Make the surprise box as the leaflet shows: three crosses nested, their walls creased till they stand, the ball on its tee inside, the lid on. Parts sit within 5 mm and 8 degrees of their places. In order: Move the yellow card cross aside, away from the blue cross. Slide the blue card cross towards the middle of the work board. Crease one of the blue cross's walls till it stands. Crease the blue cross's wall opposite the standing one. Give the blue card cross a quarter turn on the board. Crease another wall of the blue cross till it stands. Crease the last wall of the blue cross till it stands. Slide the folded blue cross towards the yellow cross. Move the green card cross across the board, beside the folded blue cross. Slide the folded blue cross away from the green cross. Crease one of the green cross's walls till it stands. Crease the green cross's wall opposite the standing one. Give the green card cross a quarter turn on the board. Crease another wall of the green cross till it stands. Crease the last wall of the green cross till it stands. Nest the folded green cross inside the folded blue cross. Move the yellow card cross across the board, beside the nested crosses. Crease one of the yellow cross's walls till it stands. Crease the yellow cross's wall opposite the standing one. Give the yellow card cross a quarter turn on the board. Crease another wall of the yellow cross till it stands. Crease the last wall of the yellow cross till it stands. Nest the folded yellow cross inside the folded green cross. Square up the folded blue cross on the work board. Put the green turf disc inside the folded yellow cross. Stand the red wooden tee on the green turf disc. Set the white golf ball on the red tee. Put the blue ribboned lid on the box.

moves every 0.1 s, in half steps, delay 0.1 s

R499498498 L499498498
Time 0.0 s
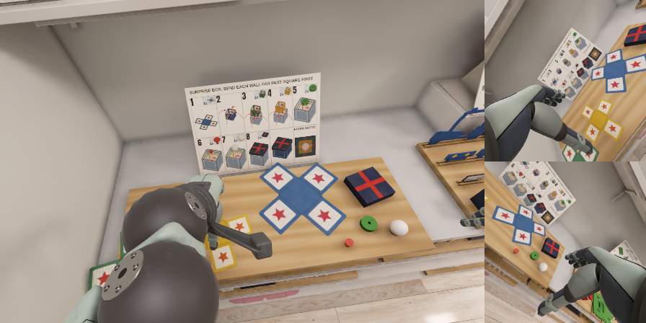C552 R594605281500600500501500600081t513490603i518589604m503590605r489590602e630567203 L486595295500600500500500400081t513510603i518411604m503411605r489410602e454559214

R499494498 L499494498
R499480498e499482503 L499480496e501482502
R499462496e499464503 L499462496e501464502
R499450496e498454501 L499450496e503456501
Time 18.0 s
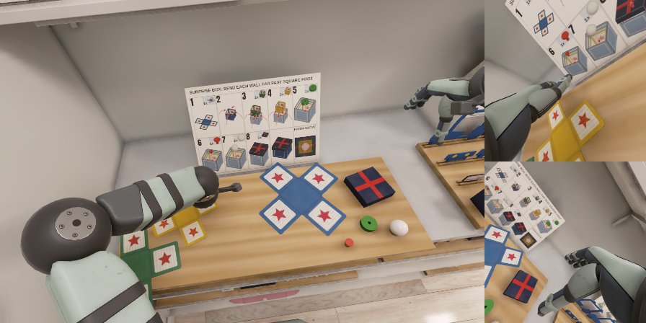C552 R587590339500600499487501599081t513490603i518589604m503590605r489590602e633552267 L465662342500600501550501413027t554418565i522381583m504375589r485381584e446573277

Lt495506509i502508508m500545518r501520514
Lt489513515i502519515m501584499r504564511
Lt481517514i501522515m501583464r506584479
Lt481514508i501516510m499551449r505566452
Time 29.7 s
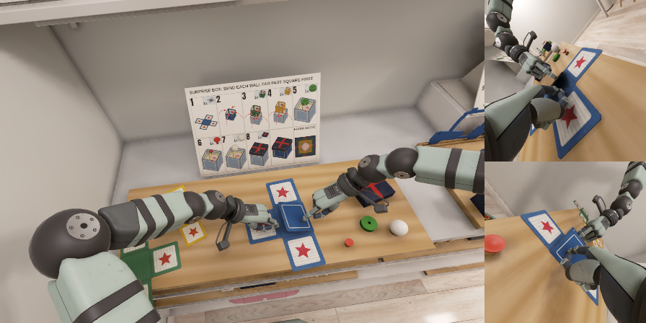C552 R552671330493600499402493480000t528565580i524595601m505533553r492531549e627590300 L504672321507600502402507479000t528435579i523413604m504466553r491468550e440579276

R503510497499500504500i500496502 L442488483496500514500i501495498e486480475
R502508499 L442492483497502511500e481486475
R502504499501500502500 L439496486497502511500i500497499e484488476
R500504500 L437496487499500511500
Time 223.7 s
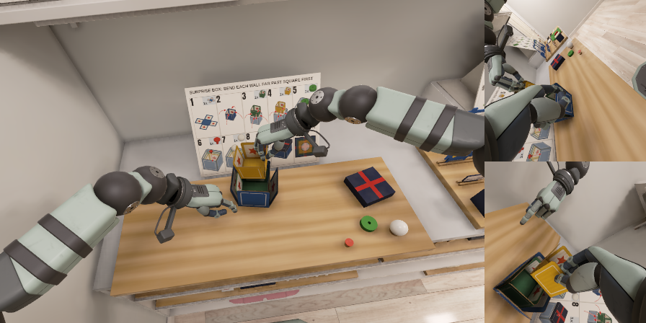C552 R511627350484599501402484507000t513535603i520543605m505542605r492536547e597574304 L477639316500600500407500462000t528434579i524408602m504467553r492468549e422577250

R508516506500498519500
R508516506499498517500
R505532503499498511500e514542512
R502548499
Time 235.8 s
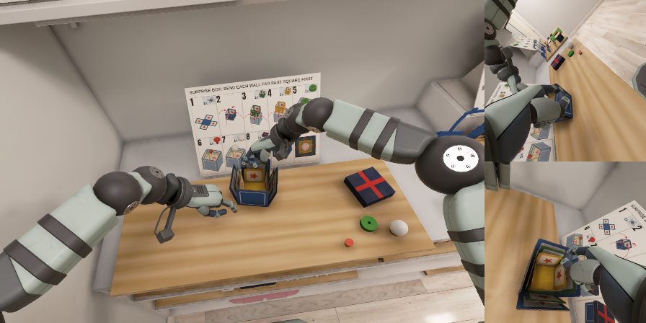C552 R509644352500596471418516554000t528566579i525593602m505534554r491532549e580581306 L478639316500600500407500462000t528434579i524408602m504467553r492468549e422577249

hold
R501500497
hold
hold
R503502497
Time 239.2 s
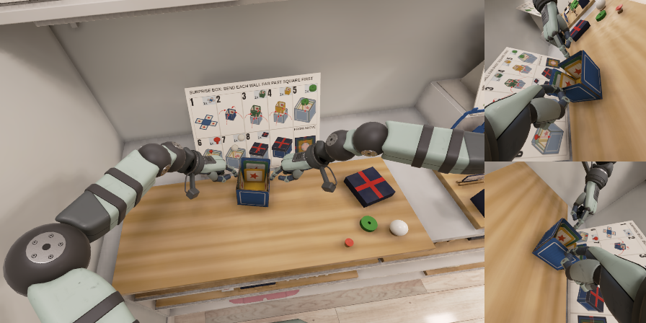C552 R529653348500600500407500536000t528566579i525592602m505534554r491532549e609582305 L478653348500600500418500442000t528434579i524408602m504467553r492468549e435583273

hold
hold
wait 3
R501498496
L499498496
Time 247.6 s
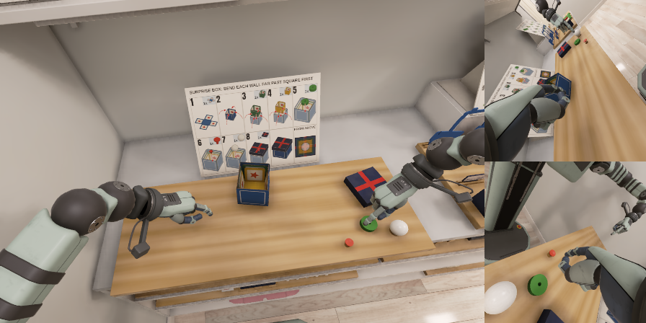C552 R584651321500600500407500463004t526546597i520591603m505534556r491532550e645580282 L463639312500600500415500447000t528434579i524408602m504467553r492468549e416585239

Rt489456501i495498501m500502506r500502505
Rt493476496
hold
hold
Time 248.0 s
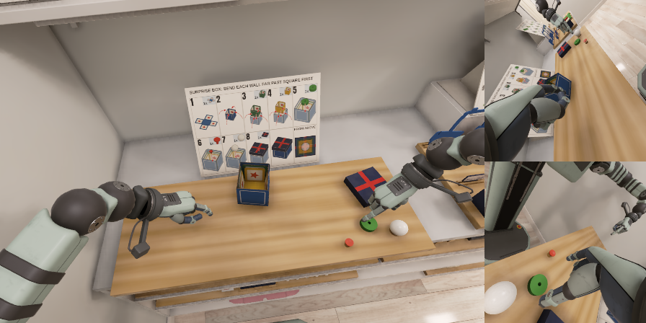C552 R584651321500600500407500463056t514494605i513589604m505536562r491534555e645580282 L463639312500600500415500447000t528434579i524408602m504467553r492468549e416585239

R499532498t499506501i499497501
R499560498t500510501i500494501
R499546498t500511501i500490501
Rt500505500i500489501
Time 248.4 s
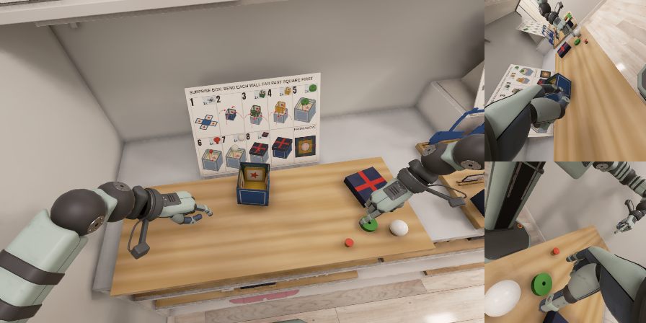C552 R584659321500600500407500463050t513497605i513584605m505536563r491534556e644583284 L463639312500600500415500447000t528434579i524408602m504467553r492468549e416585239

Rt500504500i500494500
Rt499500500i500499500
Rt500506500i500496500m500500499r500500499
Rt500501500i500499500r500499500
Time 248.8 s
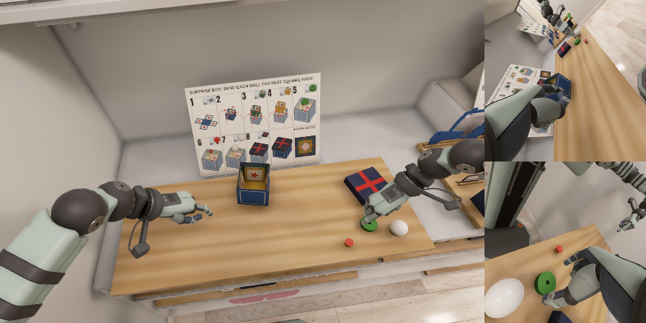C552 R584660321500600500407500463042t513502605i513577605m505536563r491534556e644583284 L463639312500600500415500447000t528434579i524408602m504467553r492468549e416585239

Ri500498500r500499500
R500498500t500505500i500494500m500500499r500500499
Rt500499500i500499500m500500501r500501500
Rt500505500i500495500m500500499r500501499
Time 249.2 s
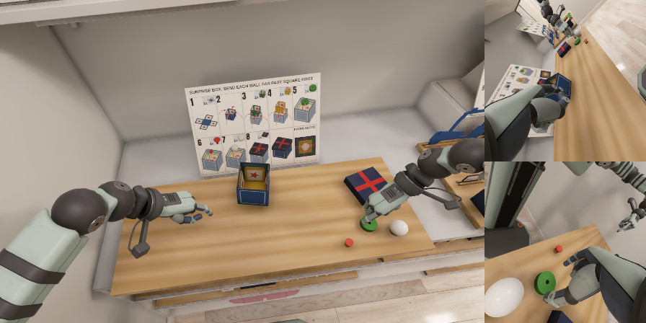C552 R584660321500600500407500463036t513505605i513572605m505536562r491534555e644583284 L463639312500600500415500447000t528434579i524408602m504467553r492468549e416585239

Rt500498500i500503500m500500501r500500501
hold
R500512500
R499532503
R499544503
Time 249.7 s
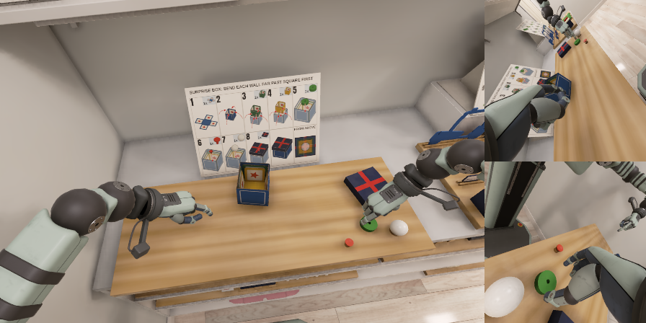C552 R584662321500600500407500463038t513504605i513574605m505536563r491534556e644583284 L463639312500600500415500447000t528434579i524408602m504467553r492468549e416585239

R499540503
R500528500
R501516497
hold
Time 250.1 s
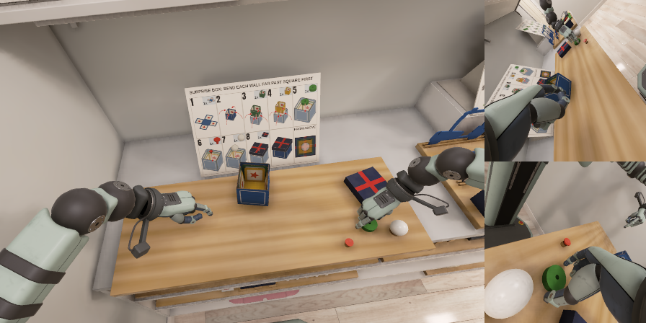C552 R584670322500600500407500463039t513504605i513574605m505536563r491534556e642587287 L463639312500600500415500447000t528434579i524408602m504467553r492468549e416585239

R501502497
hold
hold
hold
Rt500502500i500497500
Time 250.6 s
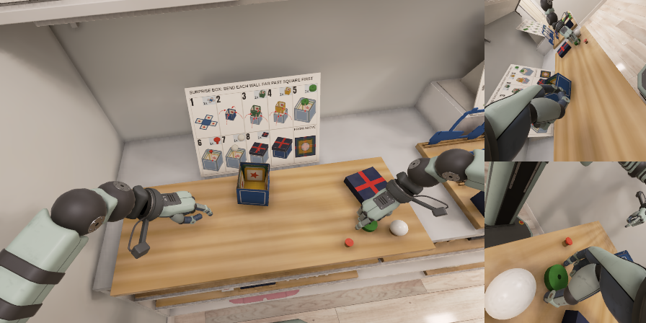C552 R584670322500600500407500463039t513504605i513574605m505536563r491534556e642587287 L463639312500600500415500447000t528434579i524408602m504467553r492468549e416585239

Rt500505500i500493500
Rt500509500i500490500
Rt500510500i500489500
Rt500509500i500493500
Rt500498500i500499500
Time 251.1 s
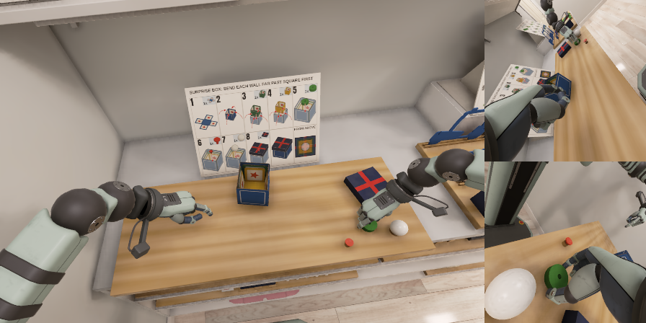C552 R584670322500600500407500463027t513511605i513565605m505536563r491534556e642587287 L463639312500600500415500447000t528434579i524408602m504467553r492468549e416585239

Rt500502499i500495499m500500499r500500499
Rt501506499i501491499m500500497r500500497
Rt501508499
Rt501510499i501491499m500500497
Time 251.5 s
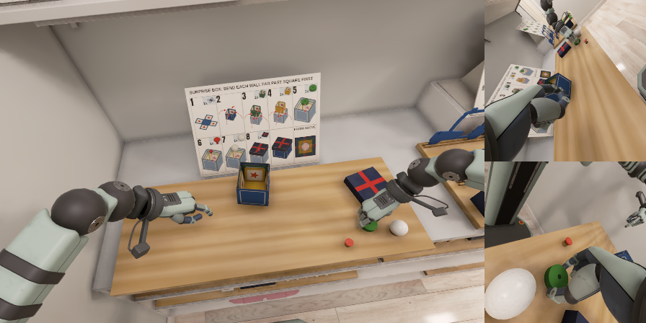C552 R584670322500600500407500463026t513511605i513563605m505536560r491534553e642587287 L463639312500600500415500447000t528434579i524408602m504467553r492468549e416585239

Rt500510499m501500497r500500498
Ri500491498r500500498
Rm500500497r500500498
R499496498
R499490498i501491499m500500497r500500498
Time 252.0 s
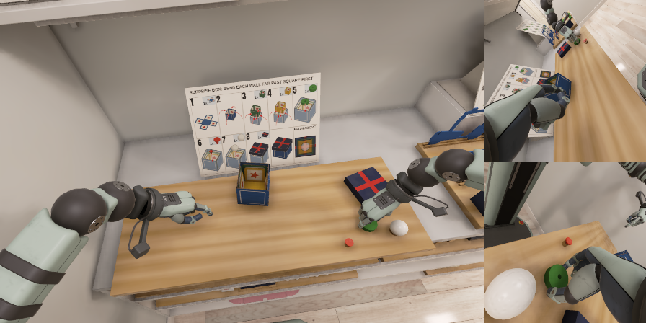C552 R584670322500600500407500463026t513511604i512563605m505536557r492534551e642587287 L463639312500600500415500447000t528434579i524408602m504467553r492468549e416585239

R501482497
R501472497
R501464497m500501498r500501498
R499458498
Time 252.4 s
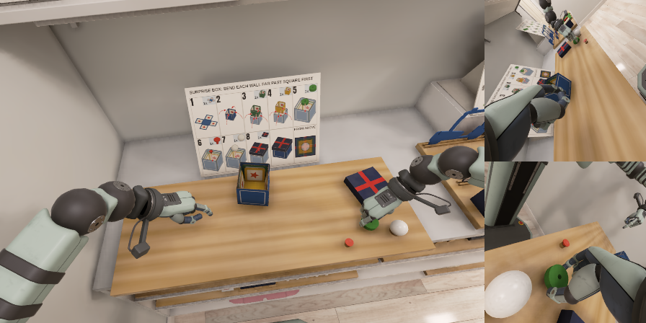C552 R584666322500600500407500463026t513511604i512563605m506536554r492534549e643584286 L463639312500600500415500447000t528434579i524408602m504467553r492468549e416585239

R499464498
hold
R501496497r500501499
hold
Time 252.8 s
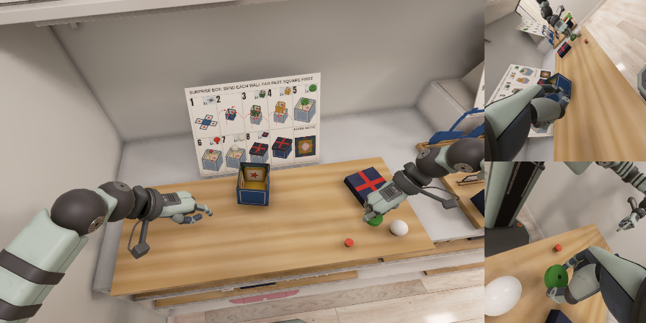C552 R584660322500600500407500463026t513511604i512563605m505537553r491535547e643582285 L463639312500600500415500447000t528434579i524408602m504467553r492468549e416585239

hold
R481454506500516500500e506496492
R460408513501534502500
R449396517501542502500
R437406520500544500500
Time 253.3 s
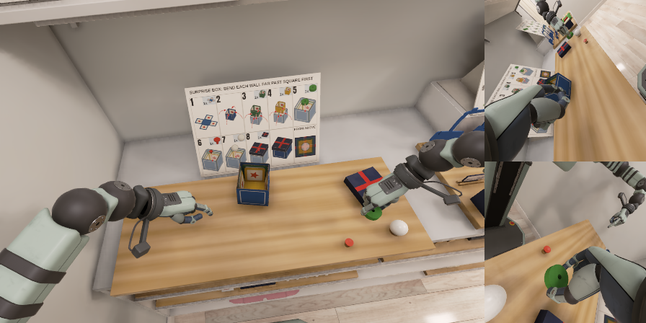C552 R578648324499600500402500478026t513511604i512563605m505537553r491536547e644579282 L463639312500600500415500447000t528434579i524408602m504467553r492468549e416586239

R419438528500544500500
R403468538500542500500
R393488541500542500500
R391496540501542502500e427492555
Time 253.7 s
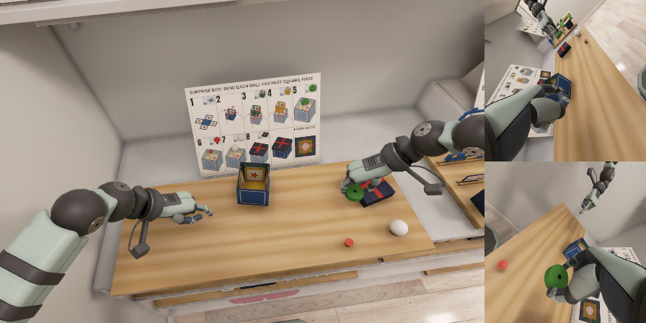C552 R563637330500600500400500506026t513511604i512563605m505537553r491536547e638575286 L463639312500600500415500447000t528434579i524408602m504467553r492468549e416585239

R390498538501542502500e419496554
R393500539501542502500
R393500539503540501500
R392500542503540501500
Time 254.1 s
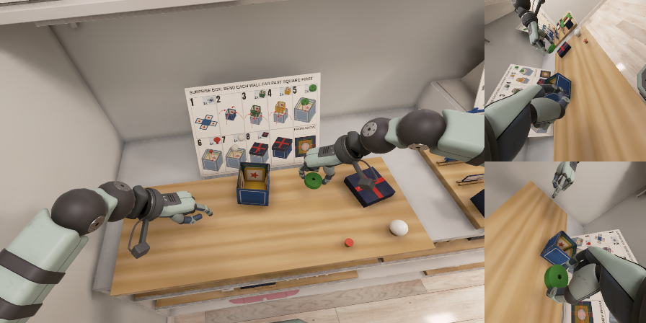C552 R536636340500600499409500540026t513511604i512563605m505537553r491536547e615572299 L463639312500600500415500447000t528434579i524408602m504467553r492468549e416585239

R392502542502542499500
R393508541502542499500 L501498497
R399524537503540501500
R410538533503538501500
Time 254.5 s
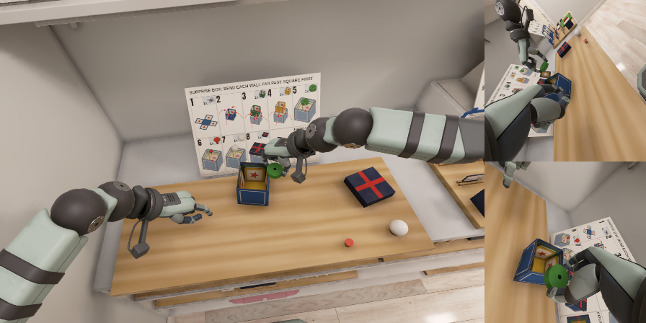C552 R514637348500600500423501563026t513511604i512563605m505537553r491536547e594571302 L463639312500600500415500447000t528434579i524408602m504467553r492468549e416585239

R447528519502524499500
R485510507502510499500
hold
hold
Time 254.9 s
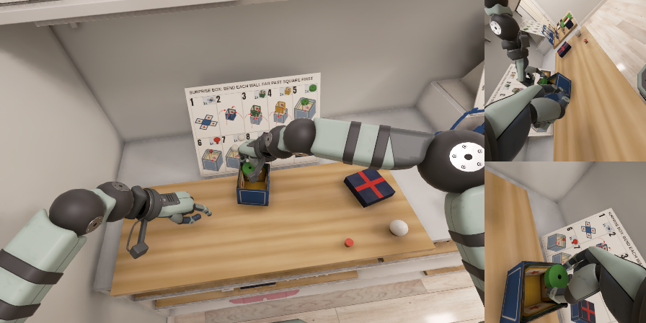C552 R501642353500600500436500577026t513511604i512563605m505537553r491536547e577575303 L463639312500600500415500447000t528434579i524408602m504467553r492468549e416585239

hold
R499500498
R503504497e502512506
R511508496
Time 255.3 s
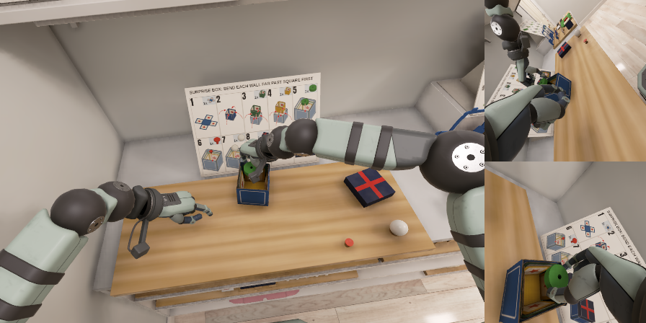C552 R501643353500600500436500577026t513511604i512563605m505537553r491536547e577576303 L463639312500600500415500447000t528434579i524408602m504467553r492468549e416585239

R514516498
R510528497t499510499i502490498r500501500
R503540497
R501548497
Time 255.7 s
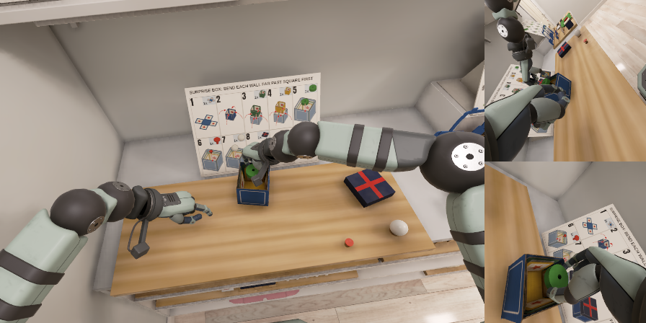C552 R503648352500600500436500577026t512511604i513563605m505537553r491536547e579579305 L463639312500600500415500447000t528434579i524408602m504467553r492468549e416585239

R501552497
R503552497
R504550499
R504550499t501509499
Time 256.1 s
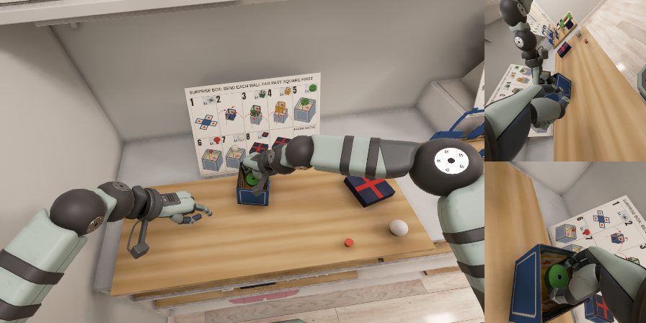C552 R503659352500600500436500577026t511511604i513563605m505537553r491537547e578585307 L463639312500600500415500447000t528434579i524408602m504467553r492468549e416585239

R501542497
R501528497
R501514497
hold
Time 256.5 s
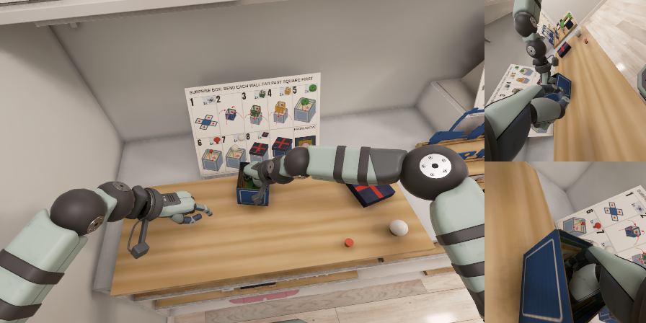C552 R503667352500600500436500577026t511511604i513562605m505537553r491537547e577589307 L463639312500600500415500447000t528434579i524408602m504467553r492468549e416585239

Rt502510499i500491499
hold
hold
hold
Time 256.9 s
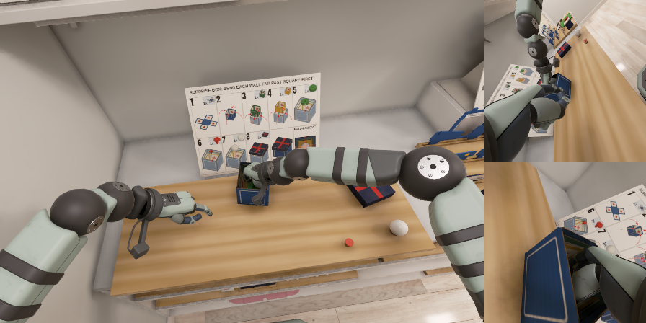C552 R503668352500600500436500577026t512511604i512563605m505537553r491537547e577589307 L463639312500600500415500447000t528434579i524408602m504467553r492468549e416585239

hold
R504498499
R506498498
hold
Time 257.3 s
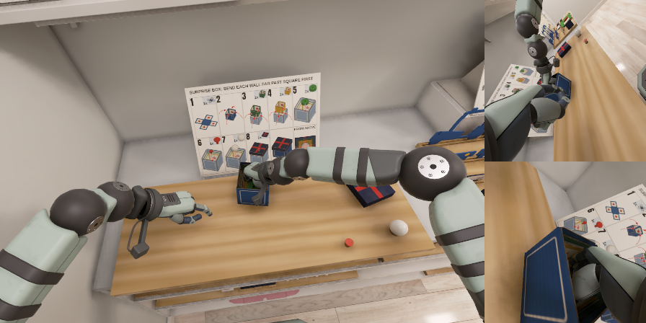C552 R503668352500600500436500577026t512511604i512563606m505537553r491537547e577589308 L463639312500600500415500447000t528434579i524408602m504467553r492468549e416585239

hold
R501498497
hold
R501500497
R501504497
R501508497
R501508497
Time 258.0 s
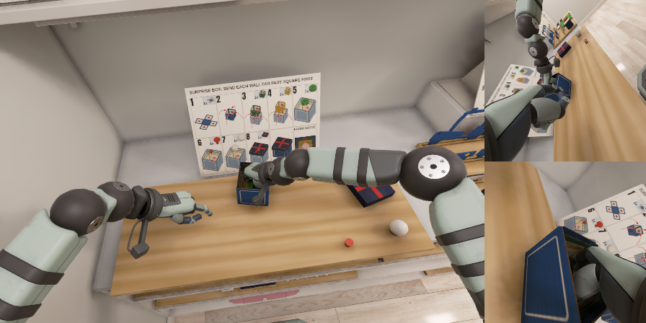C552 R503668352500600500436500577026t512511604i512563606m505537553r491537547e577590308 L463639312500600500415500447000t528434579i524408602m504467553r492468549e416585239

hold
hold
hold
Rt500505500i500495500
Rt499500500i500499500
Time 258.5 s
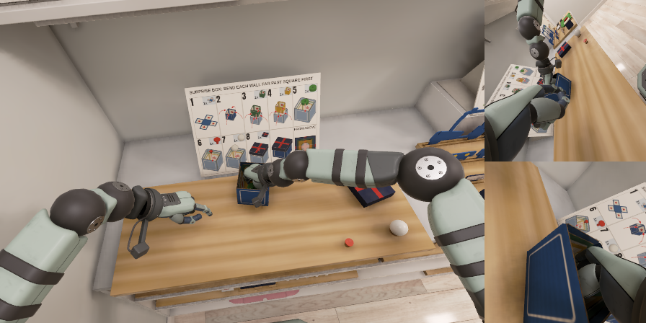C552 R503669352500600500436500577026t512511604i512563606m505537553r491537547e577590308 L463639312500600500415500447000t528434579i524408602m504467553r492468549e416585239

Rt500499500i500501500
Rt500499500
Ri500501500
Rt500499500i500501500
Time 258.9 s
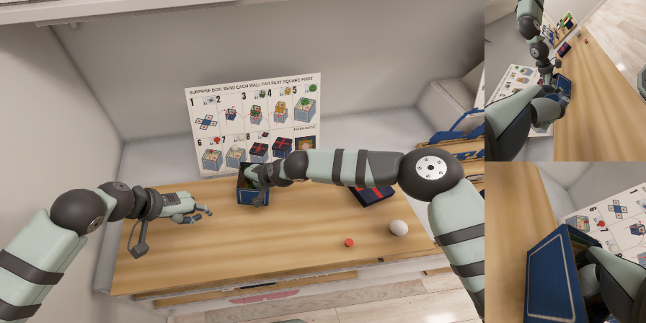C552 R503669352500600500436500577029t512509605i512565606m505537553r491537547e577590308 L463639312500600500415500447000t528434579i524408602m504467553r492468549e416585239

Rt500495500i500505500
Rt500496500i500506500m500499504r500499504
Rt500498500m500499506
Rt501501500m500498506r500499504
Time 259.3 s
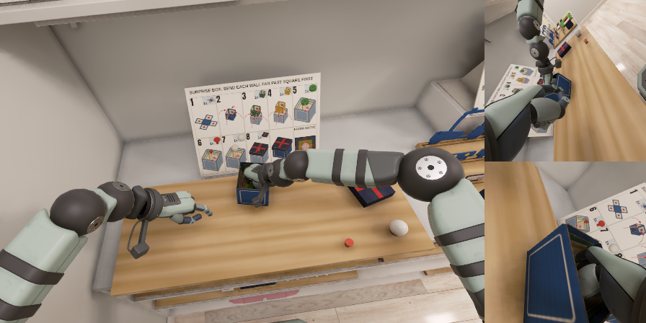C552 R503669352500600500436500577034t512506605i512569606m505537555r492536549e577590308 L463639312500600500415500447000t528434579i524408602m504467553r492468549e416585239

Rt501502500m500500505r500499504
Ri501500500m500501504r500499504
R504494499m500501503
R504488499t500501500r500499502
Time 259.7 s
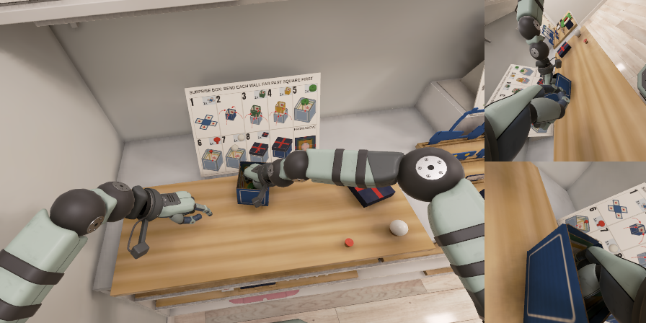C552 R503669352500600500436500577034t513507605i512571606m505536560r492535553e577590308 L463639312500600500415500447000t528434579i524408602m504467553r492468549e416585239

R503474497
R501460497
R502448499e505482496
R501440497e506476494
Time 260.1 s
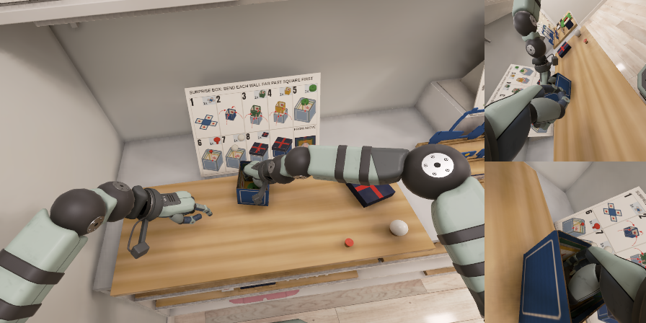C552 R503664352500600501436500577033t513508605i513570606m505537562r492534555e578587307 L463639312500600500415500447000t528434579i524408602m504467553r492468549e416585239

R504434499
R503432497498500501500
R501432497
R501432497
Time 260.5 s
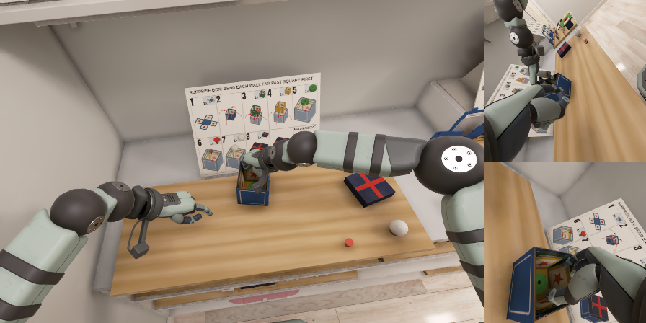C552 R503651352500600500436500577033t513508605i513570606m505537562r492534555e579580305 L463639312500600500415500447000t528434579i524408602m504467553r492468549e416585239

R501448497
R501474497
hold
hold
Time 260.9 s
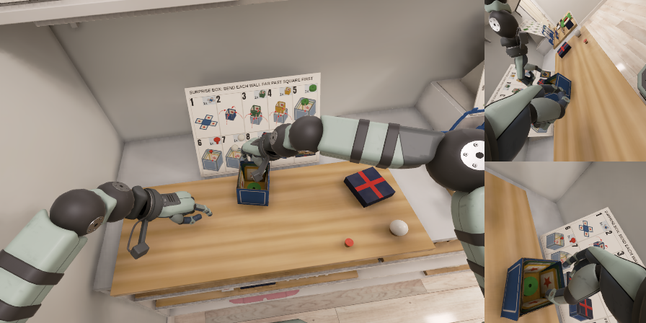C552 R503640352500600500436500577033t513508605i513570606m505537562r492534555e579574303 L463639312500600500415500447000t528434579i524408602m504467553r492468549e416585239

R504500499
hold
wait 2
R504500499
hold
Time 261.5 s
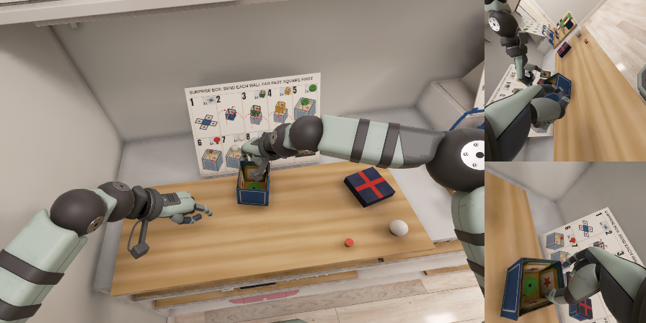C552 R503640352500600500436500577033t513508605i513570606m505537562r492534555e579574303 L463639312500600500415500447000t528434579i524408602m504467553r492468549e416585239

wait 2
Ri500501500m500500501
Rt500496500i501506500m499501510
Rt500489500i504512500m498512529
Rt500484499i505514499m499531539
Rt500485499i505513499m500549533
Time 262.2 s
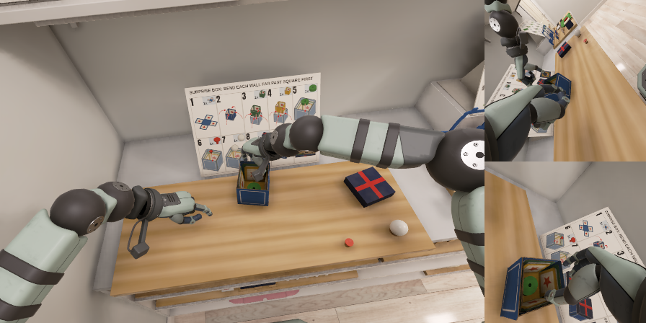C552 R503641352500600500436500577039t513505605i514576606m505537573r492534555e579574303 L463639312500600500415500447000t528434579i524408602m504467553r492468549e416585239

Ri504508498m501539516
Rm502525503
Rm501512500
Rm501507500
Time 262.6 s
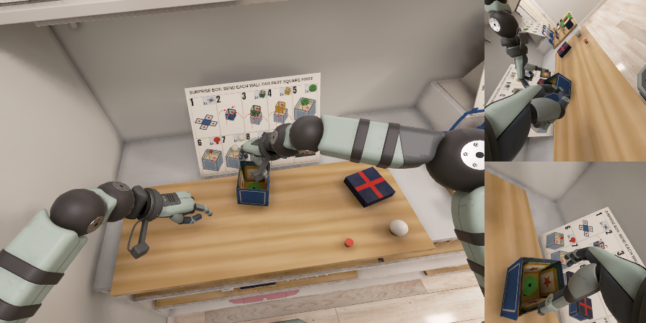C552 R503641352500600500436500577081t513490603i520589604m505585605r492534555e579574303 L463639312500600500415500447000t528434579i524408602m504467553r492468549e416585239

hold
hold
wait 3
R539506471500482500500t500506501i500493501m500497499
R574514444500462500500t500510501i500489501m500494499
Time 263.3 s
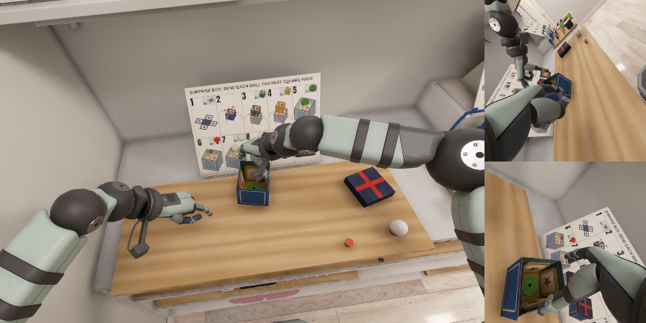C552 R503641352500600500436500577081t513490603i520589604m506590606r492534555e579574303 L463639312500600500415500447000t528434579i524408602m504467553r492468549e416585239

R592516434501454502500t500512501i500487501m500491500e623506502
R594518434500452500500t500512500i500488500m500490500e618512493
R590518433498452501500t500512500i500489500m500489500e606512484
R585516432497454499500t500512500i500489500m500488500e600514478
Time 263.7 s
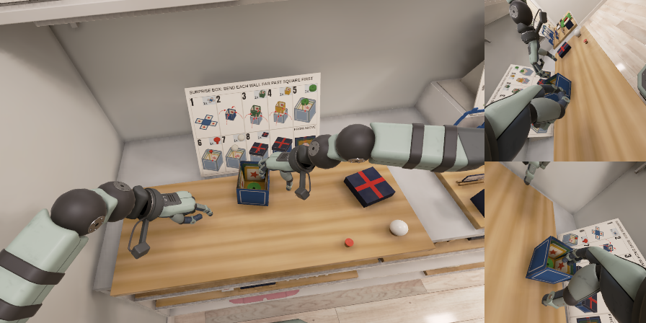C552 R521644340500600501415499553064t513502605i520576605m506581605r492534555e604574303 L464639312500600500415500447000t528434579i524408602m504467553r492468549e416585239

R588516434499454498500t500507500i500494500m500488500
R590518433498452501500t500506500i500495500m500488500
R592518432498452501500t500504500i500496500m500495500
R590518435498452501500m500495500
